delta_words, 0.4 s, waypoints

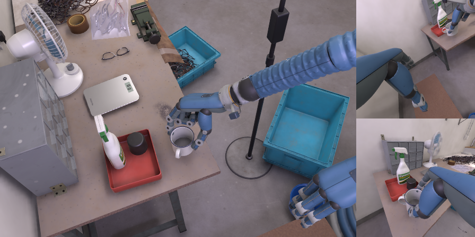R -67 1038 605, -36 86 -37, -84 -13 52, 49, tips 26 23 198, 26 125 199, 11 72 102, -19 68 90. L 350 956 339, 0 100 0, 94 0 34, 154, tips 26 17 196, 37 -167 198, 7 -168 200, -22 -169 194. Camera 1149, -7 83 55, 100 8 0

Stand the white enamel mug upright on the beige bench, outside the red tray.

R right 2 down 42 away 2 tipright 1 close 16t501509499i501490499m500500500r500500500 L right 0 tipaway 0
